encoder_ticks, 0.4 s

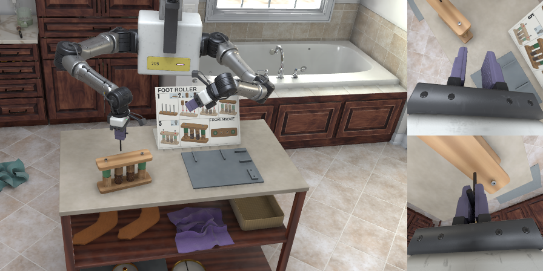R joints 100 35 -108 87 99 -78 -25, 591 -204 252, 1 0 -100, 96 -27 0, 5. L joints 76 30 -56 85 114 -88 112, 554 78 381, -24 -69 -68, -85 48 -19, 26. Torso joints 379. Base. Camera 2155 -98 1281, -83 12 -54, 9 99 9
3190,2451,816,3041,3176,1160,1766,5,2911,2387,1410,3011,3345,1043,3321,26,379,0,0,2048

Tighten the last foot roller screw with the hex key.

3174,2486,843,2997,3165,1135,1099,0,2911,2387,1410,3011,3345,1043,3321,26,378,0,0,2048
